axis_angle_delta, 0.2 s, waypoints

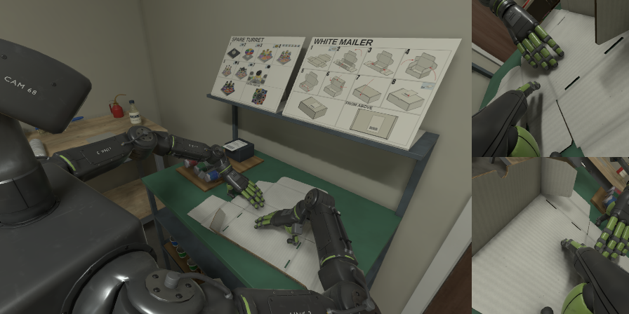R 532 -176 876, 2 -6 -100, 4 100 -6, 96, tips 15 19 106, 26 140 100, 1 153 101, -17 145 97, -37 122 87. L 620 52 879, 13 -8 -99, 5 100 -7, 96, tips 16 -16 107, 26 -140 100, 4 -150 106, -17 -142 101, -37 -121 87. Base. Camera -4 -370 1501, 72 50 -48, 57 -82 -1

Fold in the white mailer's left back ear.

right position: -0.6 -0.3 -2.1; rotation: -0.73 0.63 0.27 2.6; gripper: 9.6; thumb: 0.1 -0.1 0.1; index: 0.1 -0.1 0.1; middle: 0.3 -1.0 1.0; ring: 0.0 0.1 -0.2; little: 0.0 0.0 0.0
left position: 0.0 -0.4 -0.1; rotation: -0.21 0.80 -0.57 0.3; thumb: 0.0 -0.1 0.0; ring: 0.0 0.0 0.1
base: 0.0 0.0 0.0
